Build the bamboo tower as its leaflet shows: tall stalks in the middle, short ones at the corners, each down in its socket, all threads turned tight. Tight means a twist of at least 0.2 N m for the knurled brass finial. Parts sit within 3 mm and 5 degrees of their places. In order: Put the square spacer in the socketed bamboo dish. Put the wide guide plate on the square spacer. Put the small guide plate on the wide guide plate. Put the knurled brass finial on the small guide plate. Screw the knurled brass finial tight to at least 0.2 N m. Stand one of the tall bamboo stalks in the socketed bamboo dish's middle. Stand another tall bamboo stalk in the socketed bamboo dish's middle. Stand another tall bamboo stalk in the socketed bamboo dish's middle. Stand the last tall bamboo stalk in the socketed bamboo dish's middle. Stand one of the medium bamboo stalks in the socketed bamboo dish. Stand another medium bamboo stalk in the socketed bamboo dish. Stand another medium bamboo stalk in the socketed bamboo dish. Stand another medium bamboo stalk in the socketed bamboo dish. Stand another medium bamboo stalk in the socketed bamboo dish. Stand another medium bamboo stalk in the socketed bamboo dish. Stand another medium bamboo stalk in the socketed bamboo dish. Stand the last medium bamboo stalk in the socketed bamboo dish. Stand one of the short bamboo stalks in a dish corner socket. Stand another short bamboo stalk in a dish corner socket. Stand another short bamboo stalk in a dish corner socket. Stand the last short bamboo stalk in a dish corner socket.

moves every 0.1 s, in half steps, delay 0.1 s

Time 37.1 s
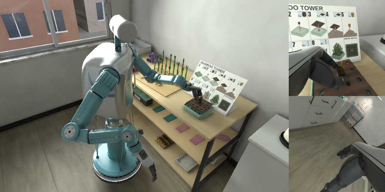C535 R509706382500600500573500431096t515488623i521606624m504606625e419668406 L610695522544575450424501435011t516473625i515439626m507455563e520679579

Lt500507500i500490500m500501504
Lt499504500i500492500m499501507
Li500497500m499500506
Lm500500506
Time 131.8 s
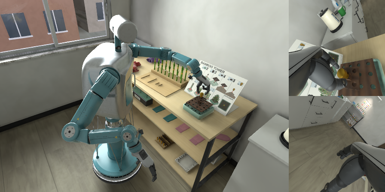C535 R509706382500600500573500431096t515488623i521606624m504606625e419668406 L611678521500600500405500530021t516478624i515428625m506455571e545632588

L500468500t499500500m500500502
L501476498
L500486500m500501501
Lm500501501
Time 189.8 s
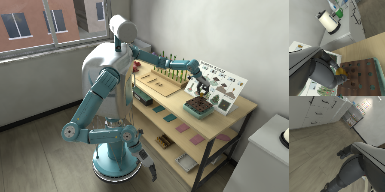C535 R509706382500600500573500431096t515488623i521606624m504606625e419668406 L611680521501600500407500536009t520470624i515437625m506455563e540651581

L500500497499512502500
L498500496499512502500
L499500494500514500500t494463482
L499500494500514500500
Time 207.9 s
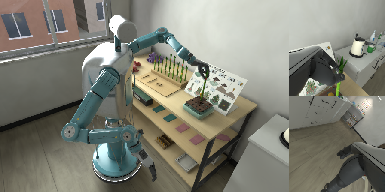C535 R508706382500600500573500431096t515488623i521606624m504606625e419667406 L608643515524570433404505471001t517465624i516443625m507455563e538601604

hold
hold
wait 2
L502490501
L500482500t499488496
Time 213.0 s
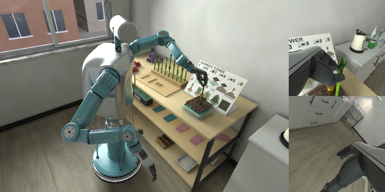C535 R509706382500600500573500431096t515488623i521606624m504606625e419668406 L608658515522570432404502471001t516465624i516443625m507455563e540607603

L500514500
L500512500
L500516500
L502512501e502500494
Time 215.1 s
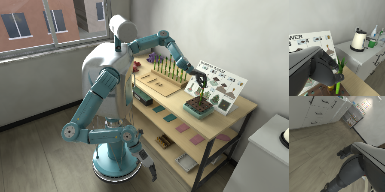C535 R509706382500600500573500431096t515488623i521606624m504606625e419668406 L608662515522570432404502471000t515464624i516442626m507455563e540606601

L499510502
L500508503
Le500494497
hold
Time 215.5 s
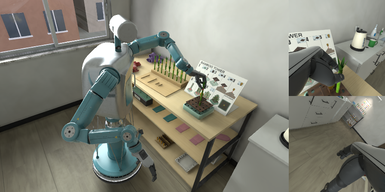C535 R509706382500600500573500431096t515488623i521606624m504606625e419668406 L607664516522570432404502471000t515464624i516442626m507455563e540608601

hold
hold
L499496502
L497490500
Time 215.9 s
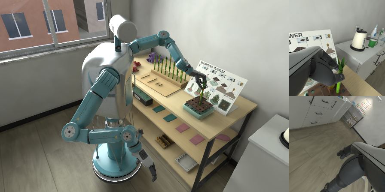C535 R509706382499600500573500431096t515488623i521606624m504606625e419667406 L608664516522570432404502471000t515464624i516442626m507455563e540607601

L500490500
L500494500
hold
hold
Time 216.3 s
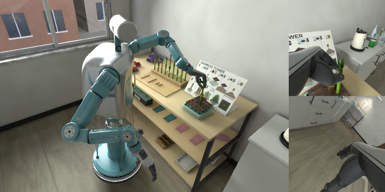C535 R509706382500600500573500431096t515488623i521606624m504606625e419667406 L607663516522570432404502471000t515464624i516442626m507455563e540606601

Lt503489497
L501498498502500501500e500506503
L504498498505500504500e502510501
L503498500e503506497
hold
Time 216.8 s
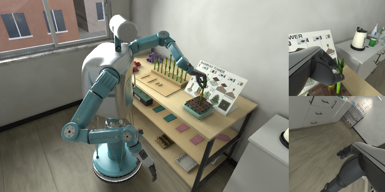C535 R509706382500600500573500431096t515488623i521606624m504606625e419667406 L608662516521571433404501471000t515464624i516442626m507455563e540607601

hold
L500494500
L500488500
L500490500
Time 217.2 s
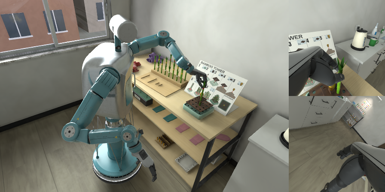C535 R509706382499600500573500431096t515488623i521606624m504606625e419667406 L608661516521571433404501471000t515464624i516442626m507455563e540607601

hold
Lt504489496
hold
hold
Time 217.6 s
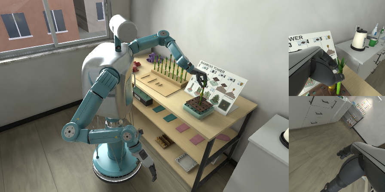C535 R509706382500600500573500431096t515488623i521606624m504606625e419667406 L608661516521571433404501471000t515464624i516442626m507455563e540606601

L500500497
L500502497503502500500
L498506499
L499506502
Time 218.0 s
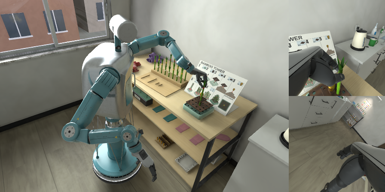C535 R509706382500600500573500431096t515488623i521606624m504606625e419667406 L608661515521572434404501472000t516464624i516442626m507455563e540606601

L499506502
hold
hold
hold
R500502500e502508504 L500498500
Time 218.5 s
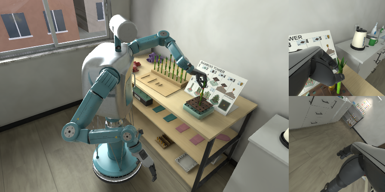C535 R509706382500600500573500431096t515488623i521606624m504606625e419667406 L608662515521572434404501472000t516464624i516442626m507455563e540606601

R500510500e505526512 Le500506503
R500518500e507542519 L500498500e501510506
R500526500e511548522 Le502512507
R500532500e509552520 L500496500e502512507
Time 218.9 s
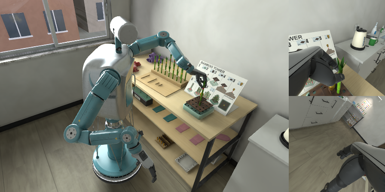C535 R509708382499600500573500431096t515488623i521606624m504606625e420672409 L608662515521572434404501472000t516464624i516442626m507455563e540608601

R500536500e510554519 Le502514507
R500536500e510552519 Le502514507
R502534501e510548516 Le502514507
R500530500e510544516 Le502514504
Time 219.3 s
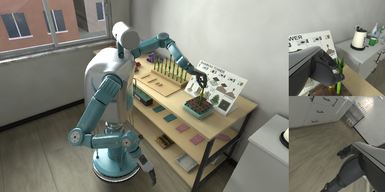C535 R509716382500600500573500431096t515488623i521606624m504606625e421683413 L608661515521572434404501472000t516464624i516442626m507455563e541611603

R500524500e509538515 L500502500e502512504
R500516500e507528514 L500502500e502508501
Re507518511
hold
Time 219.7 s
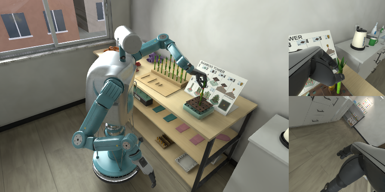C535 R509721382500600500573500431096t515488623i521606624m504606625e423691416 L608662515521572434404501472000t516464624i516442626m507455563e541613604

hold
hold
hold
L501502498502500501500
L503504497
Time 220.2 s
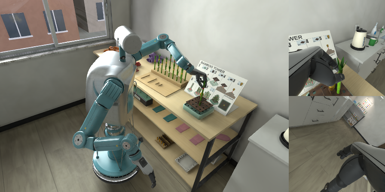C535 R509721382500600500573500431096t515488623i521606624m504606625e423692417 L608662515521572434404501472000t516464624i516442626m507455563e541613604

L503506497502500501500
L501508498
L500508500
L500508500
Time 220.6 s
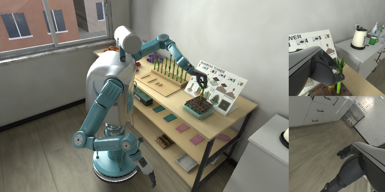C535 R509721382500600500573500431096t515488623i521606624m504606625e423692417 L608663515520573435404501472000t516464624i516442626m507455563e542613603

L500508500
L500508500t503490497
L500508500
L500510500
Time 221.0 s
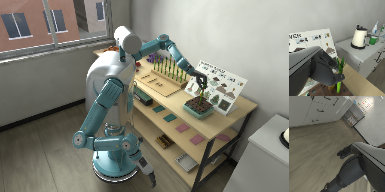C535 R509721382500600500573500431096t515488623i521606624m504606625e423692417 L608665515520573435404501472000t516464624i516442626m507455563e542614603

L500512500
L500512500
L500512500
L500512500
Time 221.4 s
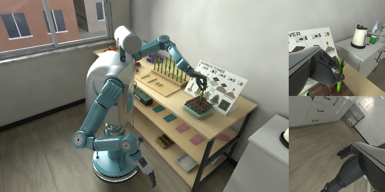C535 R509721382500600499573500431096t515488623i521606624m504606625e423692417 L608667515520573435404501472000t516464624i516442626m507455563e542615603

L500512500
L500510500
hold
hold
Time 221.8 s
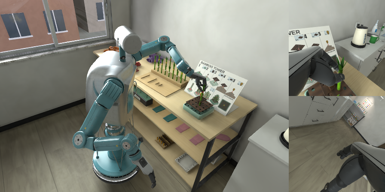C535 R509721382500600499573500431096t515488623i521606624m504606625e423692417 L608669515520573435404501472000t516464624i516442626m507455563e543617602

hold
Le502518507
Le504532511
Le505538509
Le504534508
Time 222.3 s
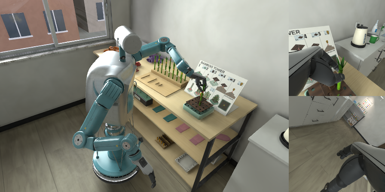C535 R509721382500600500573500431096t515488623i521606624m504606625e423692417 L608669515520573435404501472000t516464624i516442626m507455563e543620604

hold
hold
hold
Lt502493498i501508497
Lt500498500i500502500
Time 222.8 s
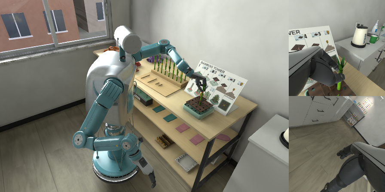C535 R509721382500600500573500431096t515488623i521606624m504606625e423692417 L608669515520573435404501472000t516464624i516442626m507455563e544624605

Lt500501500i500499500
Lt500501500i500498500
Lt500502500
Lt500502500i500498500
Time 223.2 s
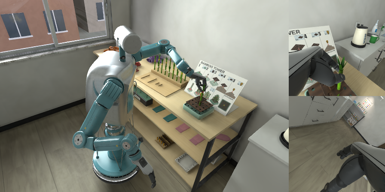C535 R509721382500600500573500431096t515488623i521606624m504606625e423692417 L608669515520573435404501472003t516466625i516441626m507455563e544624605

Lt500507500i499493500m500500502
Lm500503504
Lt499504500m500500505
Lt499502500m500502506
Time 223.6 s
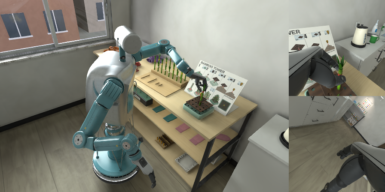C535 R509721382500600500573500431096t515488623i521606624m504606625e423692417 L608669515520573435404501472011t516471625i516435626m507456564e544624605

Li500500499m500500507
hold
L499498502m500499504
L497490510
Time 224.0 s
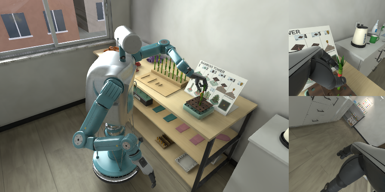C535 R509721382500600500573500431096t515488623i521606624m504606625e423692417 L608669515520573435404501472012t515473625i516434625m507457572e544624605

L493482521e487474515
L490472534e478454523
Re499502502 L490460541e470450530
L488446542e466456534
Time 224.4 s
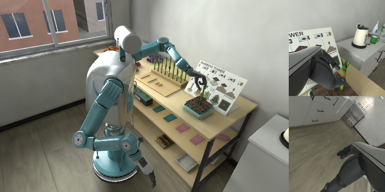C535 R509721382500600500573500431096t515488623i521606624m504606625e423692417 L607665519520573435404501472013t515473625i516434625m507456574e541619608

L489438535e469466531
L495440519
L499448504
L501460496
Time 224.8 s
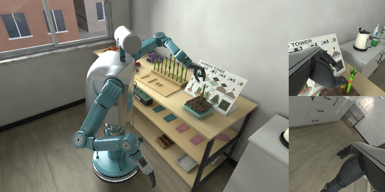C535 R509721382500600500573500431096t515488623i521606624m504606625e423693417 L605654526520573435404501472013t515473625i516434625m507456574e535612614

L501474493
hold
L501498498
hold
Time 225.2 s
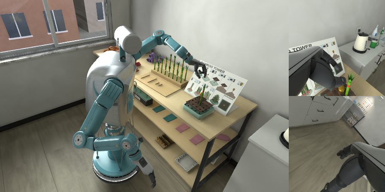C535 R509721382500600500573500431096t515488623i521606624m504606625e423693417 L605648525520573435404501472013t515473625i516434625m507456574e534609612

hold
R500498500 L500498500
R500486500e505496507 L499484502e489462491
R500468500e508486512 L497464500e477426484
R498454499e508474509 L496448499e475412480
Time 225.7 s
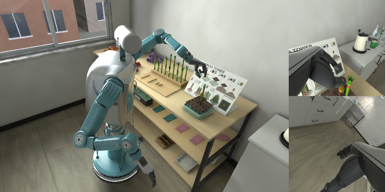C535 R509718382500600500573500431096t515488623i521606624m504606625e424692417 L605645525520573435404501472013t515473625i516434625m507456574e533606612

R497450500500500500500e508470506 L499448502e478418479
R502450501e509470505 L502454501e480426481
R502458501e508470506 L503462500e484438482
R500474500e507474511 L503476500e493452484
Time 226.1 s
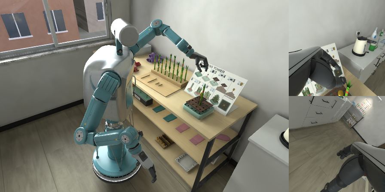C535 R509708382500600499573500431096t515488623i521606624m504606625e426686419 L605634525520573435404501472013t515473625i516434625m507456574e528588608

Re505488509 L503492500e496474489
Le499492494
hold
hold
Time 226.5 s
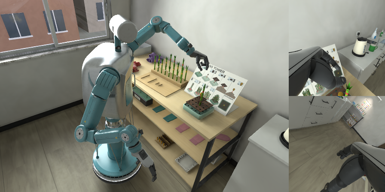C535 R509706382500600499573500431096t515488623i521606624m504606625e427683421 L605633525520573435404501472013t515473625i516434625m507456574e527582605

hold
hold
L505496509500498500500
L515486526501496498500e496506515
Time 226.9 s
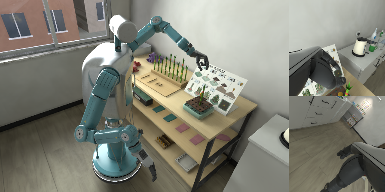C535 R509706382500600499573500431096t515488623i521606624m504606625e427683421 L605633525520573435404501472013t515473625i516434625m507456574e527582605

R500500500 L526474550501492496500e493514530
L534464578504488495500e487520544
L540458606504486495500e481526554
L540456634505484497500e473532564
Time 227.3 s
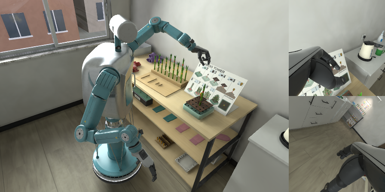C535 R509706382500600499573500431096t515488623i521606624m504606625e427683421 L611626538526574438406504465013t515473625i516434625m507456574e525584611

L532458662507482501500e467542571
L520466686507482504500e459548575
L502478704505484507500e449556577
L480488712502488510500e442558574
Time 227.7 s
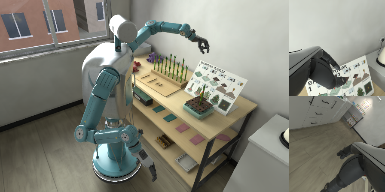C535 R509706382500600499573500431096t515488623i521606624m504606625e427683421 L617619574533577445411505454013t515473625i516434625m507456574e518593626

L456502716500494513500e433562569
L435512711498498512500e428566562
L414522698495502509500e424566554
L399530681493508505500
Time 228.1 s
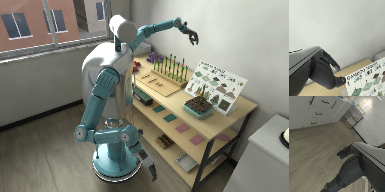C535 R509706382500600499573500431096t515488623i521606624m504606625e427683421 L605619620529578445413497450013t515473625i516434625m507456574e504606640

L389534660492510501500
L388534636493512496500
L393532611495512493500
Re498500499 L403530589495510491500e444540511
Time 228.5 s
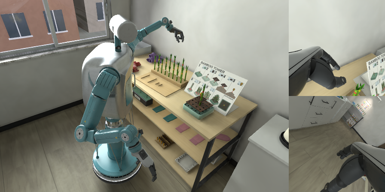C535 R508706382500600499573500431096t515488623i521606624m504606625e427683421 L582626652526574438410495457013t515473625i516434625m507456574e487619648

L420524566496508492500e455528507
L438518547498506493500e466520503
L463510526
L483506512
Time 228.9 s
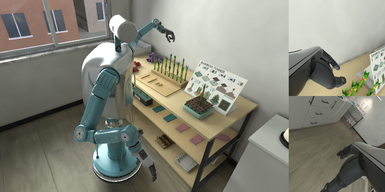C535 R509706382500600499573500431096t515488623i521606624m504606625e426683420 L566631664527571435408500461013t515473625i516434625m507456574e477626650

L497502503500502500500
hold
L501500498500500500500
hold
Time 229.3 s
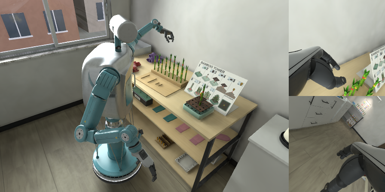C535 R509706382500600499573500431096t515488623i521606624m504606625e427683420 L565631665527571434407500462013t515473625i516434625m507456574e476627650

L499506502
L499518504
L499534507
L497548510
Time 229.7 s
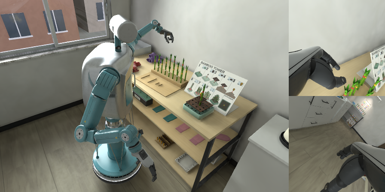C535 R509706382500600499573500431096t515488623i521606624m504606625e427683420 L564634666527571435408500462013t515473625i516434625m507456574e475628650

L494564511
L494578511
L499582504e481516498
L504580495e484516497
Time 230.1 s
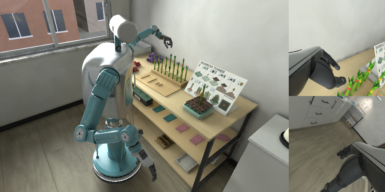C535 R509706382500600499573500431096t515488623i521606624m504606625e427683420 L563648668527571434408500462013t515473625i516434625m507456574e472631649

L506570484e486514499
L508552478
L508536478
L507522482
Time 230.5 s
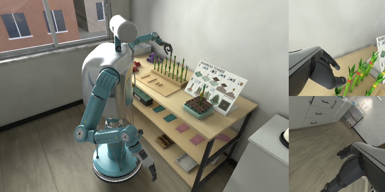C535 R509706382500600499573500431096t515488623i521606624m504606625e427683420 L565662664527571434408500462013t515473625i516434625m507456574e469634649

L505512488
hold
hold
hold
L506512487
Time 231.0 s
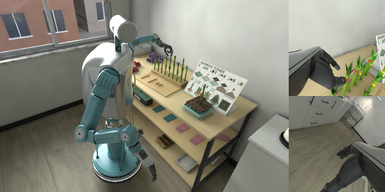C535 R509706382500600499573500431096t515488623i521606624m504606625e427683420 L566664662527571435408500462013t515473625i516434625m507456574e468635649

L510526472
L513528469
L509522476
L506512487
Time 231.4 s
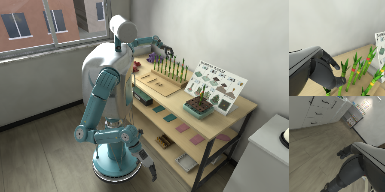C535 R509706382500600499573500431096t515488623i521606624m504606625e427683420 L567667658527571435408500462013t515473625i516434625m507456574e468636648

L501504496
hold
hold
hold
Le501516496
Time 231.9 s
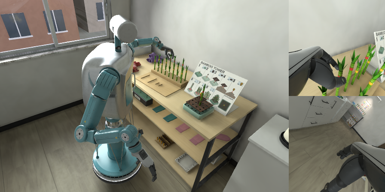C535 R509706382500600499573500431096t515488623i521606624m504606625e427683420 L568669656527571435408500462013t515473625i516434625m507456574e468637648

Le504530493
Le503536490
Le508536491
Le509536489
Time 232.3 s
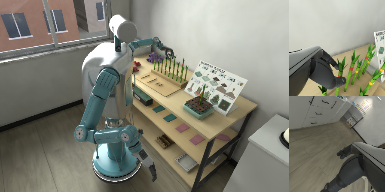C535 R509706382500600499573500431096t515488623i521606624m504606625e427683420 L568669656527571435408500462013t515473625i516434625m507456574e468642647

Le513536487
Le514538486
Le513530487
hold
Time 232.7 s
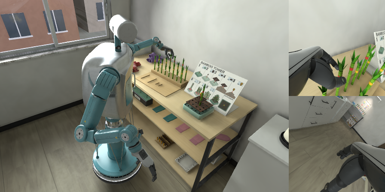C535 R509706382500600499573500431096t515488623i521606624m504606625e427683420 L568669656527571435408500462013t515473625i516434625m507456574e471650645

hold
hold
L501500498
hold
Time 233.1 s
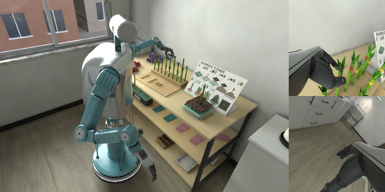C535 R509706382500600499573500431096t515488623i521606624m504606625e427683420 L568669656527571435408500462013t515473625i516434625m507456574e472651644

Lt500494500i500503500
hold
Li500503500
Lt500495500i500504500
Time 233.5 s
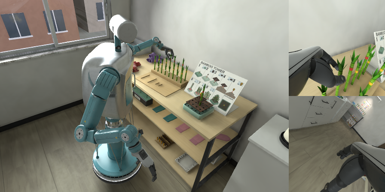C535 R509706382500600499573500431096t515488623i521606624m504606625e426683420 L568669656527571435408500462007t515468625i516436625m507456574e472651644

Lt500495500
Lt500495500i500504500
Lt500495500i500504500
Lt500498499i500501499
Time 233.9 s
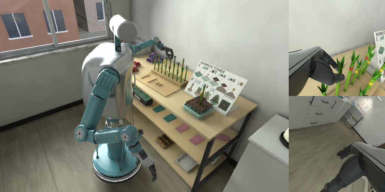C535 R509706382500600499573500431096t515488623i521606624m504606625e426683420 L568669656527571435408500462001t515464625i516439625m507456574e472651644

Lt500495498i500505498m500500499
Lt501491496i502509497m500500497
Lt501489496i502510497e505510497
Lm500500497e516528487
